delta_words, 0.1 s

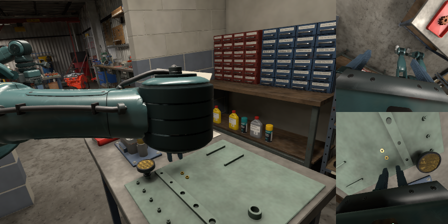R -12 324 521, 0 100 1, -96 0 -27, 22. L -586 162 814, 0 100 0, 82 0 -58, 110. Base. Camera 376, -3 33 94, 99 10 0

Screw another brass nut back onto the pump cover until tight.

R right 15 down 16 near 19 ccw 14 L down 1
